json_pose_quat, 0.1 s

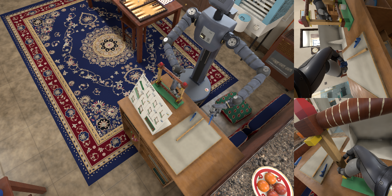R 628 206 151, 1 82 -58, 100 -2 0, 14, tips 15 25 124, 16 64 126, 7 44 75, -10 40 66, -21 39 59. L 572 509 143, 70 26 -67, -35 94 0, 2, tips 15 -35 124, 16 -59 125, 7 -45 63, -10 -42 56, -22 -42 51. Base. Camera 1419 583 1499, -36 -35 -87, -74 67 4
{"right": {"position": [0.628, 0.206, 0.151], "rotation": [0.323, -0.633, -0.623, -0.326], "gripper": 0.014, "thumb": [0.015, 0.025, 0.124], "index": [0.016, 0.064, 0.126], "middle": [0.007, 0.044, 0.075], "ring": [-0.010, 0.040, 0.066], "little": [-0.021, 0.039, 0.059]}, "left": {"position": [0.572, 0.509, 0.143], "rotation": [0.401, -0.165, 0.898, 0.071], "gripper": 0.002, "thumb": [0.015, -0.035, 0.124], "index": [0.016, -0.059, 0.125], "middle": [0.007, -0.045, 0.063], "ring": [-0.010, -0.042, 0.056], "little": [-0.022, -0.042, 0.051]}, "base": [0.000, 0.000, 0.000]}

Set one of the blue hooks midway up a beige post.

{"right": {"rotation": [0.324, -0.633, -0.622, -0.327], "gripper": 0.008, "thumb": [0.015, 0.029, 0.124], "index": [0.016, 0.059, 0.125], "middle": [0.006, 0.044, 0.075]}, "left": {"position": [0.556, 0.461, 0.151], "rotation": [0.405, -0.139, 0.902, 0.055], "gripper": 0.000, "thumb": [0.016, -0.047, 0.120], "index": [0.018, -0.048, 0.121], "ring": [-0.011, -0.042, 0.056]}}
